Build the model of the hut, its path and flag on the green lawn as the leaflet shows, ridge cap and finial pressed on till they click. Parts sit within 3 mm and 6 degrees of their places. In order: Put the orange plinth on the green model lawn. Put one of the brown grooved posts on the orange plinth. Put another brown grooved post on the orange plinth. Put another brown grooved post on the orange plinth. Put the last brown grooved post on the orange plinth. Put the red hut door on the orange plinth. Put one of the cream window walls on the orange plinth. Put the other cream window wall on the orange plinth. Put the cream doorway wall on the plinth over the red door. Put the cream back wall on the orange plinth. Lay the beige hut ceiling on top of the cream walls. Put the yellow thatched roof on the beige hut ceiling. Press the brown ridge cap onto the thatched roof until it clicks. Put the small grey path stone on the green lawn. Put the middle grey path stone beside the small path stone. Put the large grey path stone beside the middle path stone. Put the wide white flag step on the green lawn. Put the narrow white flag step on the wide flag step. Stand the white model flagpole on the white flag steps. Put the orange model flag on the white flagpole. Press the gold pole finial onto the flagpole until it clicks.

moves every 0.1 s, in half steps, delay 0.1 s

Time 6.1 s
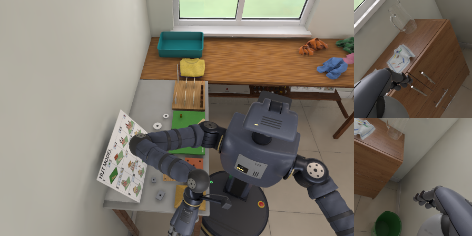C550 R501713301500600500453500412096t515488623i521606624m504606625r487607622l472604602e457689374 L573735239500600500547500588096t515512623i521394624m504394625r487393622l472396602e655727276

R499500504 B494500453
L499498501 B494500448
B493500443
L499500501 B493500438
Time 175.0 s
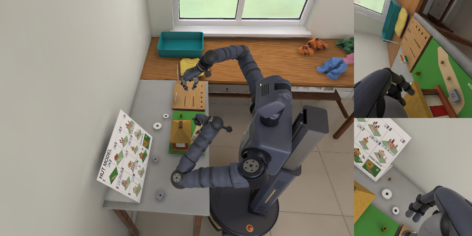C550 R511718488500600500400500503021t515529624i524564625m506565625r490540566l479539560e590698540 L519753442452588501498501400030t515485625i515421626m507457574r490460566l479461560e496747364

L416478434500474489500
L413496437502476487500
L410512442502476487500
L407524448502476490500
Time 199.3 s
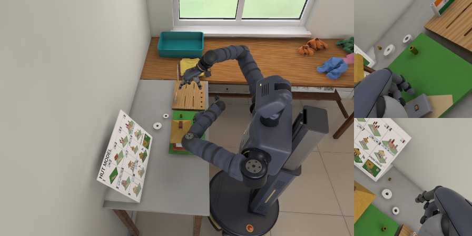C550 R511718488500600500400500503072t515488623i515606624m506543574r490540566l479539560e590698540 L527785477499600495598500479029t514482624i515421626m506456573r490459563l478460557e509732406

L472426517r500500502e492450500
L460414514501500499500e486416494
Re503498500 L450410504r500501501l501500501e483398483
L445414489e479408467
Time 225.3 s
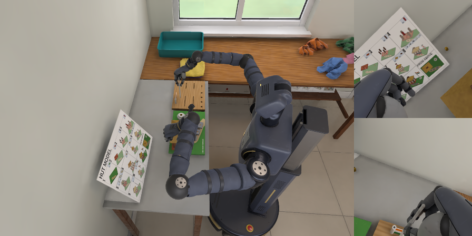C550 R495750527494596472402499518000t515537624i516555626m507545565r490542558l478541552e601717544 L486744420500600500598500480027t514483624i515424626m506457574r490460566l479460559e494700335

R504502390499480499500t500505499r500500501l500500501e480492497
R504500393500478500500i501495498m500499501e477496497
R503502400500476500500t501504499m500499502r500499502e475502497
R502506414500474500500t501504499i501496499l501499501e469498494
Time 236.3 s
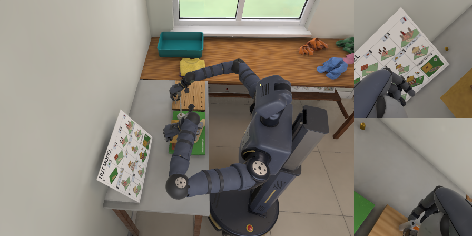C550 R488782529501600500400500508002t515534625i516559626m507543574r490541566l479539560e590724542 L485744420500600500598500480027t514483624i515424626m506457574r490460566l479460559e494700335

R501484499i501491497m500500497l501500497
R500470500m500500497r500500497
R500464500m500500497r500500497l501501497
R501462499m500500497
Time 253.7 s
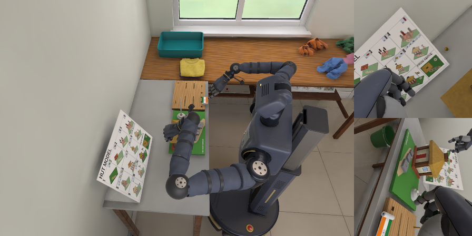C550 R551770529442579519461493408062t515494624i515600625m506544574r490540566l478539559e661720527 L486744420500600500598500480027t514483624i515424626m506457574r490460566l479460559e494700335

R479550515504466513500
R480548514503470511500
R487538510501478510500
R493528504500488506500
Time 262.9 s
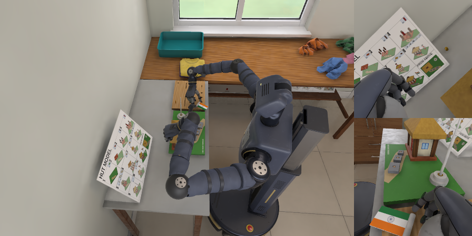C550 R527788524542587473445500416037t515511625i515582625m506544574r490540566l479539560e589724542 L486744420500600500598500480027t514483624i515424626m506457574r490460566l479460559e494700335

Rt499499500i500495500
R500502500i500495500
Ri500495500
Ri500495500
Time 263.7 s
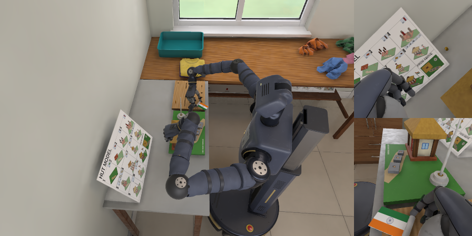C550 R527788524542587473445500416030t516513624i515571626m506544574r490540566l479539560e589724542 L486744420500600500598500480027t514483624i515424626m506457574r490460566l479460559e494700335

Rt500511499i501492498l501500497
Rt500511499i501491498m500500497r500500497
Rm500500497r500500497l501501497
Rm500500497r500500497
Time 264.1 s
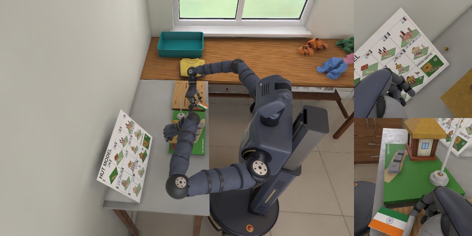C550 R527788524542587473445500416027t516515624i516570625m506544571r490540563l479539557e589724542 L486744420500600500598500480027t514483624i515424626m506457574r490460566l479460559e494700335

Rm500500497r500500497l500500498
Rm500500497r500500497l500500498
R501500499
R500490500501500501500m500500497r500501497l500501498
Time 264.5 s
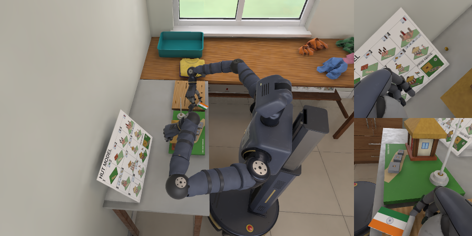C550 R527788524542587473445500416027t516515624i516570625m507544567r490540559l479540554e589724542 L486744420500600500598500480027t514483624i515424626m506457574r490460566l479460559e494700335

R499476501503498506500t499508499i500493499m500500497l500501498
R494466503507496513500t500505499i500496499m500500498r500501499l500501499e514476506
R490462504511492520500m500500501r500501501l500500501
R483460508515490524500m500500503r500501502
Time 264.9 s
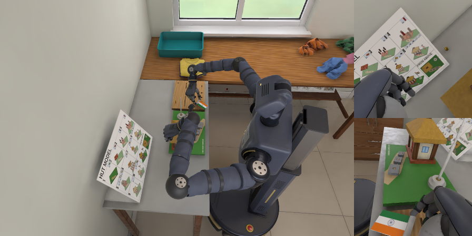C550 R526783525536590478447500415027t515515624i515570625m507544564r490541557l478541552e591721542 L486744420500600500598500480027t514483624i515424626m506457574r490460566l479460559e494700335

R479464512517488528500l500500502
R476468515517488531500
R473472515517490531500t501506500i501494499
R473476515515490530500t501507500i501493499l501500500
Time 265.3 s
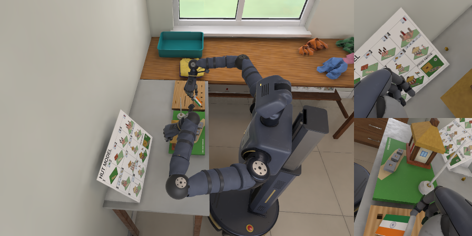C550 R519775529514599494456500410027t515515624i515570625m507544567r490542559l478541554e596717543 L486744420500600500598500480027t514483624i515424626m506457574r490460566l479460559e494700335

R474480517514488531500i501492499m500500499r500500499l501500499
R474484517512488533500t500509499i501491498m500500498r500500498l500500498
R476488515512488533500t500506499i501494499
R479490515512488533500t500505499i500496499m500500501r499500500l500500501
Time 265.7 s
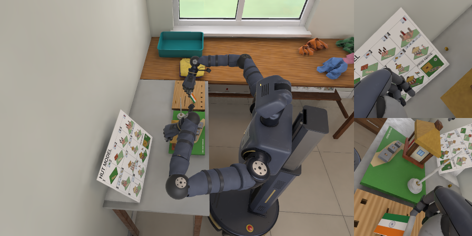C550 R512771533490599504464500407027t515515624i515570625m507544565r490542558l478541552e600717544 L486744420500600500598500480027t514483624i515424626m506457574r490460566l479460559e494700335

R483492514512488533500t500505500r500500502e521500502
R486494511511488531500m500500502e527498502
R489494508510490533500
R493498507508490534500
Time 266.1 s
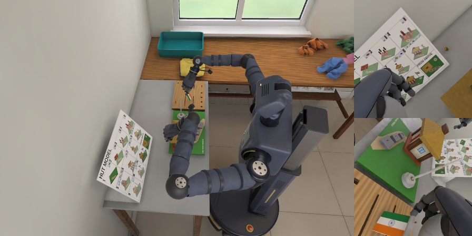C550 R508770536465593511472500404027t515515625i515570625m507544567r490542560l478541554e605717544 L485744420500600500598500480027t514483624i515424626m506457574r490460566l479460559e494700335

R497500506508488534500
R500500506508488534500
R501502504507488533500
R501504501505488534500
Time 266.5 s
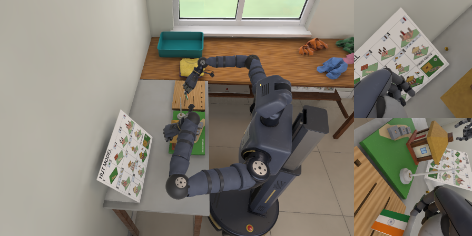C550 R507769537444582512480500402027t515515625i515570625m507544567r490542560l478541554e611719544 L486744420500600500598500480027t514483624i515424626m506457574r490460566l479460559e494700335

R501506501505488534500
R503506503504488533500
R503508503504490530500
R501508501504492524500
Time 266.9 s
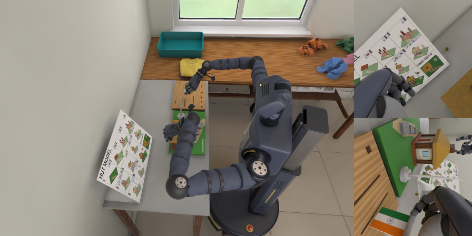C550 R506770537425565509489500401027t515515625i515570625m507544567r490542560l478541554e618721544 L486744420500600500598500480027t514483624i515424626m506457574r490460566l479460559e494700335

R503508500501496516500
hold
R500502500
hold
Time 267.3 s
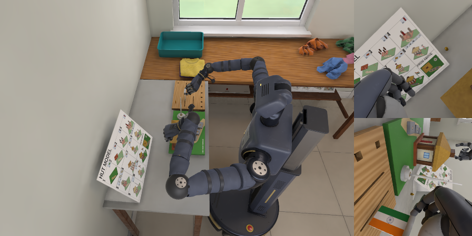C550 R506771537418557507491500400027t515515625i515570625m507544567r490542560l478541554e620722544 L486744420500600500598500480027t514483624i515424626m506457574r490460566l479460559e494700335

hold
R501502496504498504500
R501504493508496506500
R501506496507498504500
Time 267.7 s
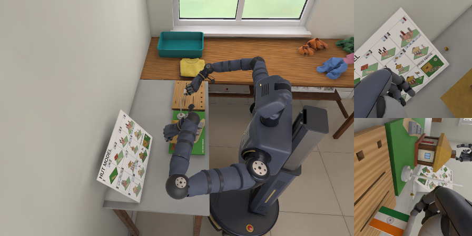C550 R506772537417555508492503400027t515515625i515570625m507544567r490542560l478541554e621722544 L486744420500600500598500480027t514483624i515424626m506457574r490460566l479460559e494700335

R500508497
R500508500
R500510500
R500512500
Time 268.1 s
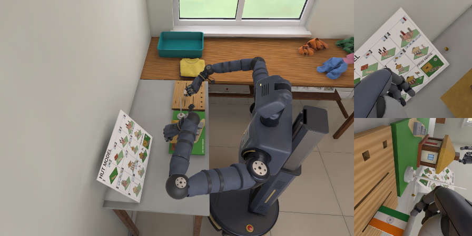C550 R506773537417555508493504400027t515515625i515570625m507544567r490542560l478541554e621723544 L486744420500600500598500480027t514483624i515424626m506457574r490460566l479460559e494700335

R501512499
R501510499
R500508500
hold
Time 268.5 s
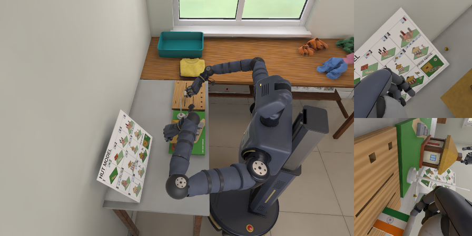C550 R507776537417555508493504400027t515515625i515570625m507544567r490542560l478541554e620723544 L486744420500600500598500480027t514483624i515424626m506457574r490460566l479460559e494700335

hold
hold
Rt500502500i501498500
Rt499500500i500499500
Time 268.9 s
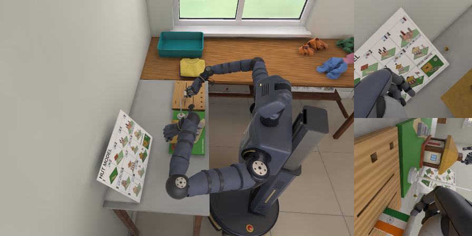C550 R507776537417555508493504400027t515515625i515571625m507544567r490542560l478541554e620723544 L486744420500600500598500480027t514483624i515424626m506457574r490460566l479460559e494700335

Rt500499500i500502500
Rt500497500i499503500
Rt501496500i500504500
Rt500494500i500509500m500500502r500499502l500499501
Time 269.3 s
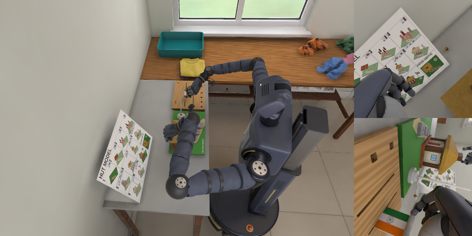C550 R507776537417555508493504400032t515512625i515574625m507544567r490542560l478541554e620723544 L486744420500600500598500480027t514483624i515424626m506457574r490460566l479460559e494700335

Rt500498500i500509500m500499504r500498503l500500502
Rm500499505r500498503l500500503
Rm500500504r500499503
Rm500500503
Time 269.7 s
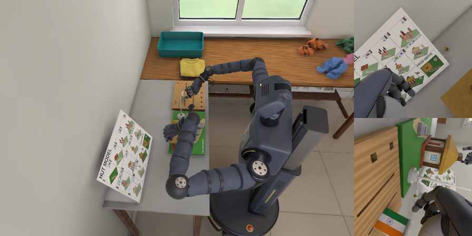C550 R507776537417555508493504400038t515510625i515582625m507543572r490540563l478541557e620723544 L486744420500600500598500480027t514483624i515424626m506457574r490460566l479460559e494700335

R506496497t500501500r500500502l500500501
R514486497
R523478497r500501502l501499502
R530474496
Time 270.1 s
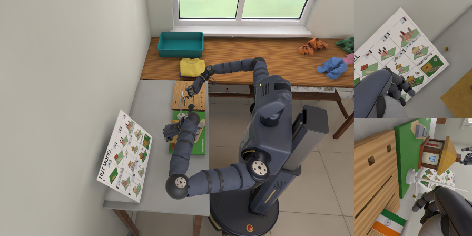C550 R509774536417555508493504400037t515511625i514583625m507543574r490540565l478540558e622723543 L485744420500600500598500480027t514483624i515424626m506457574r490460566l479460559e494700335

R530474496
R524478499
R516486499
R507494499
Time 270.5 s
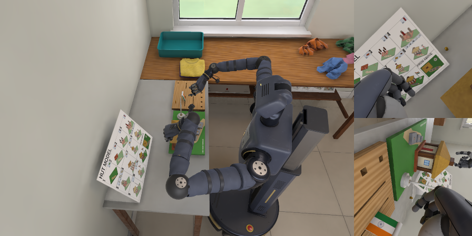C550 R515769536417555508493504400037t515511625i514583625m507543574r490541566l479540559e629720542 L486744420500600500598500480027t514483624i515424626m506457574r490460566l479460559e494700335

hold
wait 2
Rt500498500i501504501m499500505
Rt500491501i504511501m499505523
Rt500483500i505518500m498529544
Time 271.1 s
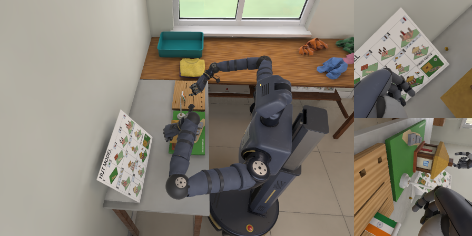C550 R515769536417555508493504400038t515510625i515584626m506543575r490541566l479540559e629720542 L486744420500600500598500480027t514483624i515424626m506457574r490460566l479460559e494700335

Rt500481498i506518498m499552543
Rt500486498i506511498m500551526
Rt500493498m503536507
Ri502502499m502517500
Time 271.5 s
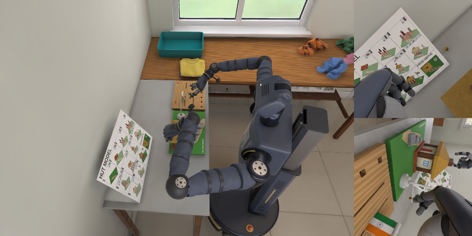C550 R515769536417555508493504400091t515490624i522604625m505589625r490541566l479540559e629720542 L486744420500600500598500480027t514483624i515424626m506457574r490460566l479460559e494700335

hold
R500498500t500507502i500496501m500495500
R503488509500506494500t500515501i500490500m500488500
R507476516502512487500t500515501m500488500
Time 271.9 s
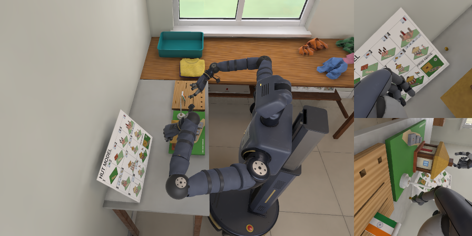C550 R515769536417555508493504400096t515489623i523601626m506604625r490541566l479540559e629720542 L486744420500600500598500480027t514483624i515424626m506457574r490460566l479460559e494700335

R508466520502518482500t500510500i500494499m500488500
R510462521502524476500t500510499i500492499m500488500
R510462521502528473500t500512500i500489500m500488500
R508464520500528475500t500512500i500489500m500488500
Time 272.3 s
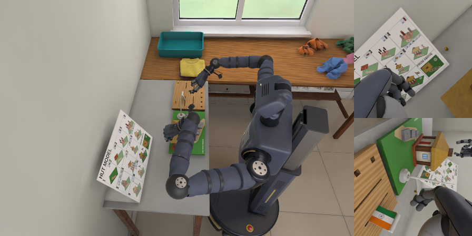C550 R517762540427565519480507402068t515506625i523590626m506587625r490541566l479540559e631718542 L486744420500600500598500480027t514483624i515424626m506457574r490460566l479460559e494700335

R507468516497528475500t500511500i500488500m500488500
R507472513496528473500t500509500i500489500m500488500
R504474510496528473500t500509500i500488500m500495500
R501476510495528474500t500504500i500494500m500495500
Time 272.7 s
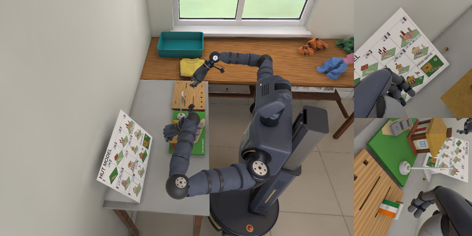C550 R520755545450580533460512409036t515521625i523573626m506570625r490541566l479540559e628718543 L486744420500600500598500480027t514483624i515424626m506457574r490460566l479460559e494700335

R501478510492526474500t500503500i500495500m500497500
R501482510490526473500m500498500
R500482508490528476500t500506499i500495499m500497499r500500498l500500499
R500484508490528476500t500502500i500498500m500499500r499500500l500499500e462490504
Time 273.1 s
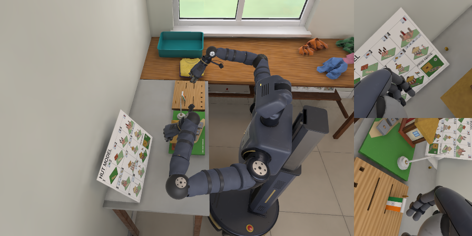C550 R521751547471589536447516417027t515525625i523567626m506567625r490541566l479540559e622717544 L486744420500600500598500480027t514483624i515424626m506457574r490460566l479460559e494700335

R497486508488526476500i501500500e459488504 Le501496501
R496490510486526477500r500500501
R496490510486528477500i500501500
R494490508485528479500
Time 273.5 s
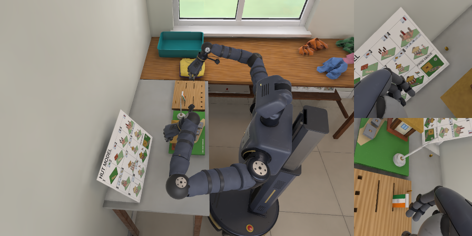C550 R521749549494595531434519428024t515527625i524565625m506566625r490540566l479539559e613716544 L486744420500600500598500480027t514483624i515424626m506457574r490460566l479460559e495699335

R494492508483526480500
R494496508483526480500
R493498510482526481500
R491500511480526483500
